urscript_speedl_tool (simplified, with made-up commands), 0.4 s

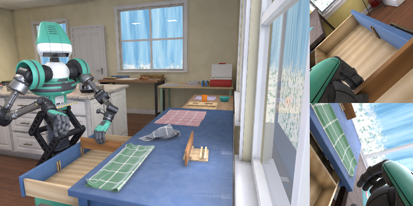R -482 370 1097, 10 80 -59, 94 -27 -21, 32, tips 15 23 124, 20 70 125, 4 71 125, -12 71 121, -28 73 109. L -359 522 1365, -5 100 -1, 48 3 88, 4, tips 13 -37 124, 18 -57 125, 3 -55 126, -13 -52 121, -28 -53 110. Base. Camera 1329, -1 20 98, 100 3 0

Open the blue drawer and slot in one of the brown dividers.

right: speedl(in_tool([-0.002, 0.000, 0.000, 0.00, 0.00, 0.00]), a=5)
right: rq_move(169)
right: set_thumb([0.000, 0.000, 0.000])
right: set_index([0.000, 0.000, 0.000])
right: set_middle([0.000, 0.000, 0.000])
right: set_ring([0.000, 0.000, 0.000])
right: set_little([0.000, 0.000, 0.000])
left: speedl(in_tool([-0.005, 0.003, 0.095, 0.00, 0.00, 0.00]), a=5)
left: rq_move(255)
left: set_thumb([0.005, 0.000, 0.000])
left: set_index([0.000, 0.000, 0.000])
left: set_middle([0.001, -0.002, 0.000])
left: set_ring([0.000, 0.000, 0.000])
left: set_little([0.000, 0.000, 0.000])
set_base([0.000, 0.000, 0.000])
